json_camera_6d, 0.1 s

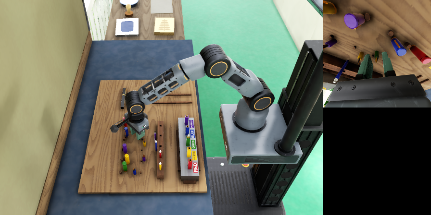R -103 110 1310, 1 68 73, -68 -53 51, 27. Base. Camera 1088, -1 -68 -73
{"arm": {"position": [-0.103, 0.110, 1.310], "rotation": [-0.736, 0.497, -0.460, -0.677, -0.535, 0.506], "gripper": 0.027}, "base": [0.000, 0.000, 0.000]}

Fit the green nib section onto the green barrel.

{"arm": {"position": [-0.103, 0.120, 1.321], "rotation": [-0.737, 0.496, -0.460, -0.676, -0.535, 0.506], "gripper": 0.027}, "base": [0.000, 0.000, 0.000]}
